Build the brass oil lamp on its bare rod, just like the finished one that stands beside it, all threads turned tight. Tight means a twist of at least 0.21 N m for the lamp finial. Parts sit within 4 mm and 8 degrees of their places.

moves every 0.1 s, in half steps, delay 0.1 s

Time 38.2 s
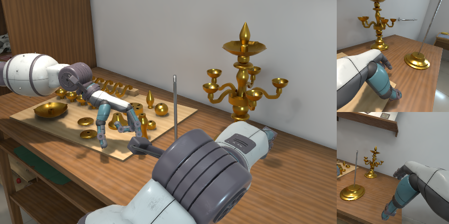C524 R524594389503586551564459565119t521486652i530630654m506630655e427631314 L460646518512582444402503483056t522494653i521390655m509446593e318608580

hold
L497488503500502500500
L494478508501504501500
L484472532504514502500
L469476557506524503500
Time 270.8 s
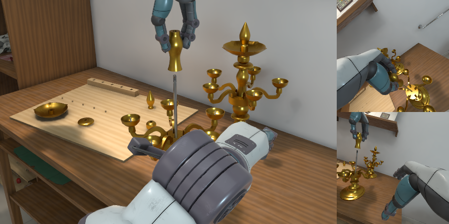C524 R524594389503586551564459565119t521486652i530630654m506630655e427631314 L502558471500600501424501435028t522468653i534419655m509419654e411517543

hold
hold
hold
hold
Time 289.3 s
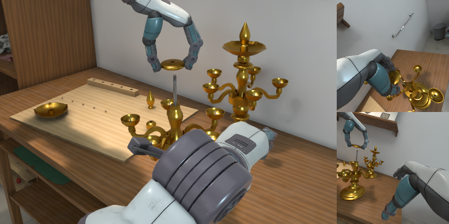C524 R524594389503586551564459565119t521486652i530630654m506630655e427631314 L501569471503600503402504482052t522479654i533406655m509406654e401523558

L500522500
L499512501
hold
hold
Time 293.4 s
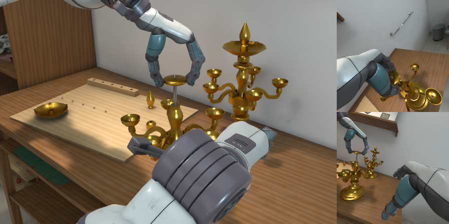C524 R524594389503586551564459565119t521486652i530630654m506630655e426631314 L502579471503600499402503481052t521479653i533407655m509406654e402529558

L500500500
hold
hold
L500516500499500499500
L500536500
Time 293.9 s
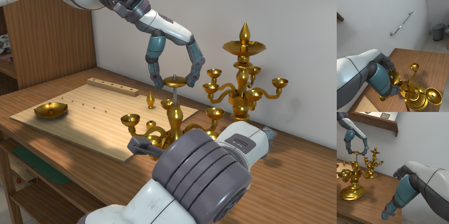C524 R524594389503586551564459565119t521486652i530630654m506630655e427631314 L502580471503600499402503481052t521479653i533407655m509406654e402529558

L499558501
L501562501499500499500e503532503
L500550500
L500528500t500496500i500501500m500501500
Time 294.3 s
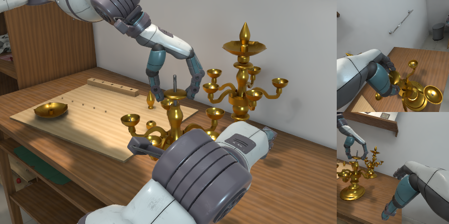C524 R524594389503586551564459565119t521486652i530630654m506630655e427631314 L502590471504600498402503481052t521479653i533407655m509406654e403535559

L499512501t500499500
L500506500t500501500i500499500m500499500
hold
Lt500501500i500498500m500498500
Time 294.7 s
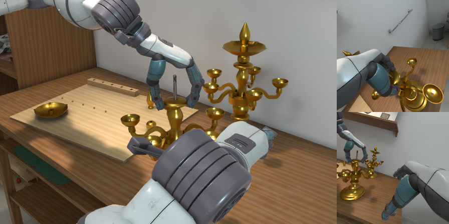C524 R524594389503586551564459565119t521486652i530630654m506630655e427631314 L502594471504600498402504481052t521479653i533407655m509406654e402537559

Lt500501500i500498500m500498500
Lt500503500i500496500m500496500
Lt500507500i500493500m500494500
Li500492500m500493500
Li500495500
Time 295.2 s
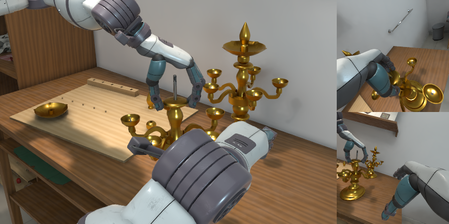C524 R524594389503586551564459565119t521486652i530630654m506630655e427631314 L502594471504600498402504481060t521483653i533402655m509401655e403537559

hold
hold
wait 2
L498492516
L494484537t501497500i500501500m500502500
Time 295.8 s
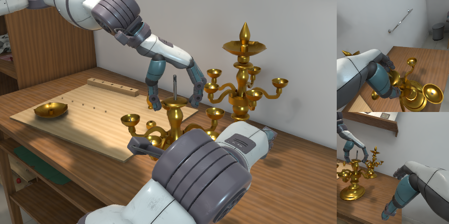C524 R524594389503586551564459565119t521486652i530630654m506630655e427631314 L502594471504600498402504481069t521487653i533397655m509397654e403537559

L486476572t500494500i500505500m500505500e452490543
L478482601e431490558
L472502624t500495500i500505500m500505500
L470528631501498501500t500496500i500505500m500505500
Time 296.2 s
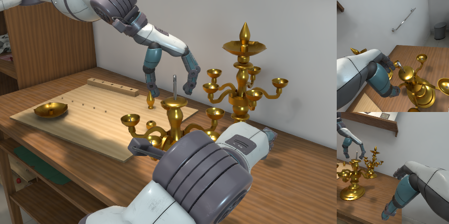C524 R524594389503586551564459565119t521486652i530630654m506630655e426631314 L499590487504600498402504481060t521482653i533402655m509401655e394536567

L469552632i500505500m500505500e409532565
L472556630t500499500i500501500m500501500e411530557
L473560625t501490499i500505499m500505499e413532550
L472568621501500501500t500498500i500501500m500501500e417538543
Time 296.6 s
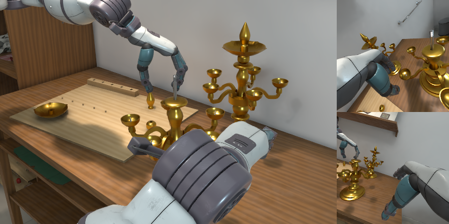C524 R524594389503586551564459565119t521486652i530630654m506630655e426631314 L493600513504600498402503481053t521479653i533406655m509405654e376541580

L472572618t500495499i500504499m500504499e421536536
L472582615t500504500i500499500m500499500e429540530
L475588610t500503500e433540525
L476590608503498500500e442538520
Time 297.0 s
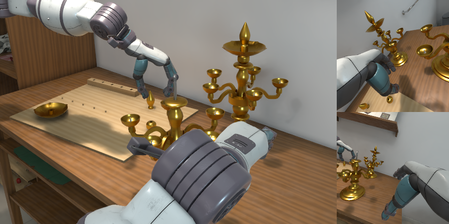C524 R524594389503586551564459565119t521486652i530630654m506630655e426631314 L487615536503600499402503481046t522475653i533408654m509408654e360549587

L476594606e450538514
L475592601e453536512
L480594583e463534508
L486598561
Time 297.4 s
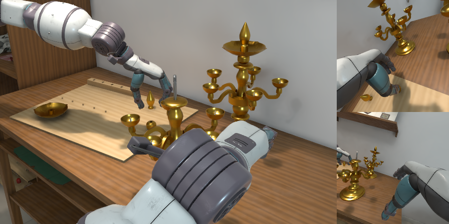C524 R524594389503586551564459565119t521486652i530630654m506630655e427631314 L482633557503600500402503480049t521477653i533407654m509407654e349556590

L494580531
L500554511
L501524499
hold
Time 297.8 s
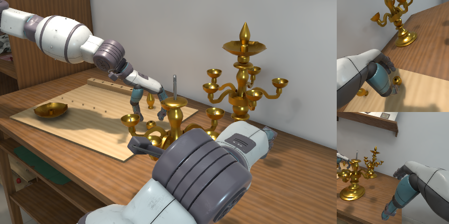C524 R524594389503586551564459565119t521486652i530630654m506630655e427631314 L481648563503600500402503480049t521477653i533407654m509407654e347563591

hold
L499498501501500501500
hold
L500500500
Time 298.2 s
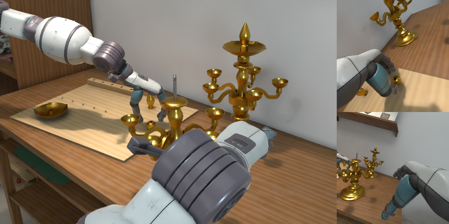C524 R524594389503586551564459565119t521486652i530630654m506630655e427631314 L480648563503600501402503480049t521477653i533407654m509407654e347563590

L500508500t500497500i500502500m500503500
L500518500t500495500i500501500m500501500
L500526500t500499500
L500528500t500499500m500500501
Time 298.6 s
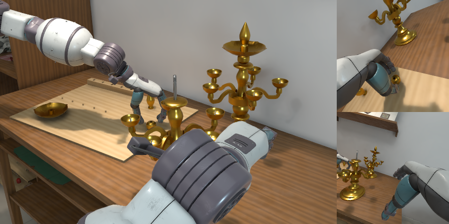C524 R524594389503586551564459565119t521486652i530630654m506630655e427631314 L480650563502600501402502480045t522474653i533409654m509409654e347564590

L500522500t500492499i500504500m500504500
L500512500t500500501i500500501m500501500
Lt500498500i500501500m500502499
Lt500504500m500499500
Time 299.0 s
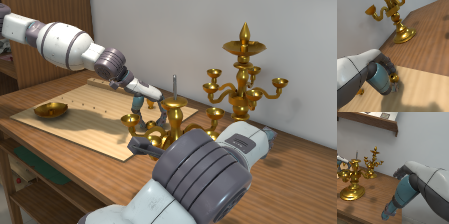C524 R524594389503586551564459565119t521486652i530630654m506630655e427631314 L481654563502600501402502480042t521472653i533410655m509410654e348567590

Lt500498500i500504500m500503501
Lt500496500i500504500m500504500
Lt500496500i500504500m500505500
Lt500496500i500505500m500505500
Lt500497500i500505500m500505500
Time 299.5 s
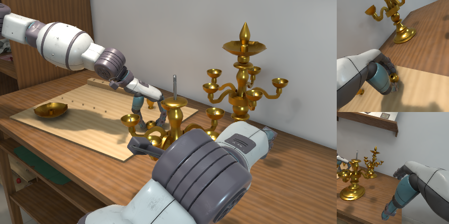C524 R524594389503586551564459565119t521486652i530630654m506630655e427631314 L480654563502600501402502480035t522469653i533414655m509414654e348567590

Lt500497500m500505500
Lt500501500i501500500m500505500
Lt500498500i500502500m500501500
Lt501489497i499506498m499504498
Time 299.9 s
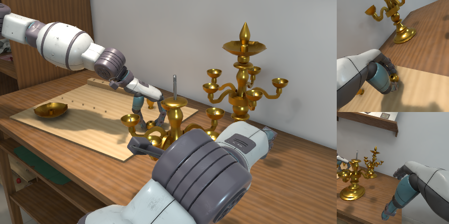C524 R524594389503586551564459565119t521486652i530630654m506630655e427631314 L481654563502600501402502480029t522468653i534417655m509419655e348567590

Lt501484496i499508498m499505497
Lt501488497i499505499
Lt501487497i499506499m500505498
L500494500
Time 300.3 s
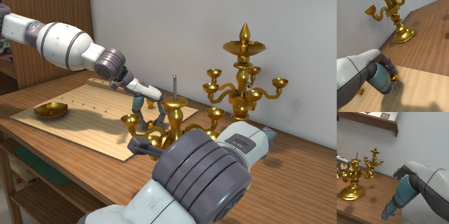C524 R524594389503586551564459565119t521486652i530630654m506630655e427631314 L480654563502600501402502480026t522466653i534418654m508419654e348567590

L500482497t500487497i499507498m500506498e500484503
L501468499
L500458500t500486497i499508498
L499464501t501483496i499509498m500508498
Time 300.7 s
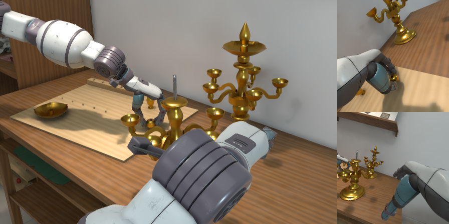C524 R524594389503586551564459565119t521486652i530630654m506630655e427631314 L481651563503600501402503480026t521466653i533419654m509420654e348564590

Lt502481495m500509497
Lt502480494i499510497
hold
L501498499
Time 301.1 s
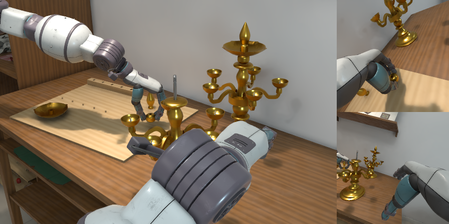C524 R524594389503586551564459565119t521486652i530630654m506630655e427631314 L480647563502600501402502480026t521465653i534419655m509419654e347563591

hold
hold
hold
L500498500
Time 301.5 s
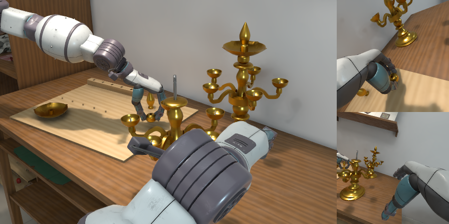C524 R524594389503586551564459565119t521486652i530630654m506630655e427631314 L481647563502600501402502480025t521465653i534419654m509419654e347562591

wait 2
L500484497
L500468492500502500500
L505446473500508500500
L511434451500514500500e513468499
L517422431497518500500e524460496
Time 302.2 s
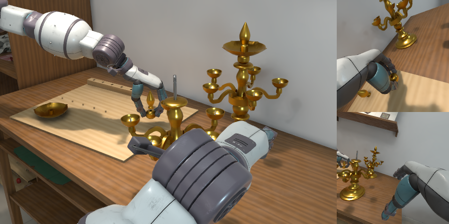C524 R524594389503586551564459565119t521486652i530630654m506630655e427631314 L481641561502600500402502482025t521465653i534419654m509419654e347560591

L517416423499520501500e526460495
L517414420499520501500e531462492
L519412418500520500500e533460491
L517414420497520500500e534462489
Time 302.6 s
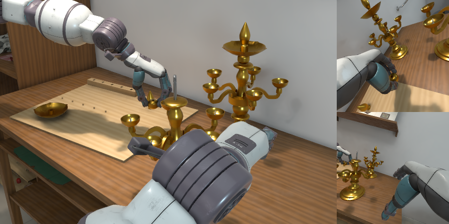C524 R524594389503586551564459565119t521486652i530630654m506630655e427631314 L484625546502600500400502495025t521465653i534419654m509419654e352553590

L519414418497520500500e536462488
L520414417499520501500e543462484
L519418416500520500500e546462481
L520418414499520499500e544462480
